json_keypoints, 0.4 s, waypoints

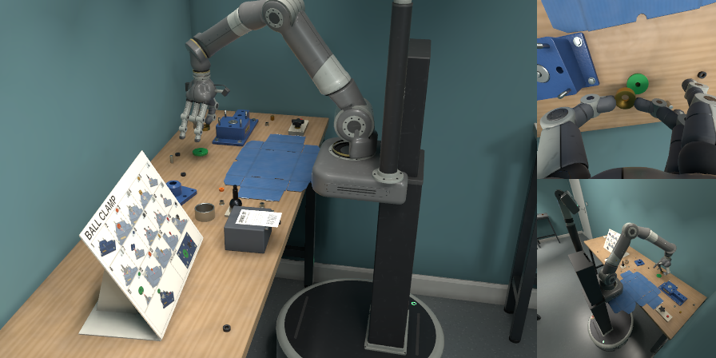R 600 -151 102, 0 1 -100, 20 98 1, 28, tips 0 -29 158, 30 99 175, 0 22 160, -30 98 175. Base. Camera -110 1823 953, 21 -87 -45, -97 -23 -1
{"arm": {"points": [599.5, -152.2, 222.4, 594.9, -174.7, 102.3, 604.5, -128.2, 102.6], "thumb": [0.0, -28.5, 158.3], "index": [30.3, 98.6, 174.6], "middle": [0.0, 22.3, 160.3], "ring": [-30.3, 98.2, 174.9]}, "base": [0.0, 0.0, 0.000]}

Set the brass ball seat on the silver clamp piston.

{"arm": {"points": [567.3, -241.2, 245.1, 563.5, -257.5, 125.1, 570.5, -225.2, 125.1], "thumb": [0.0, -23.9, 156.4], "index": [30.3, 94.4, 176.2], "middle": [0.0, 15.1, 157.0], "ring": [-30.3, 95.9, 176.2]}}
